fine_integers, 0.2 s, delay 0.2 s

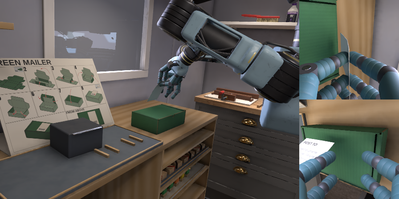R 556 -97 1015, 2 50 -87, -3 -86 -50, 33, tips 19 -25 131, 19 24 131, -19 25 131, -19 -25 131. L 531 -10 1078, 66 -2 -75, 75 -3 66, 0, tips 19 5 131, 19 -7 131, -19 -6 130, -19 5 130. Base. Camera 6 844 1226, 55 -80 -22, -81 -58 8
55580,-9682,101549,-26165,479,-174,3316,1869,-2487,13104,1857,2449,13059,-1857,2456,13074,-1857,-2513,13102,53122,-993,107826,18354,17690,6717,0,1869,454,13102,1857,-670,13055,-1857,-613,13017,-1857,536,13022,0,0,0

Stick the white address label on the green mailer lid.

55579,-9671,101547,-26165,478,-175,3319,1869,-2466,13132,1857,2485,13067,-1857,2493,13082,-1857,-2502,13108,51320,-884,102126,17021,16311,8102,0,1869,-615,12579,1857,741,12347,-1857,760,12333,-1857,-743,12354,-9,-10,1
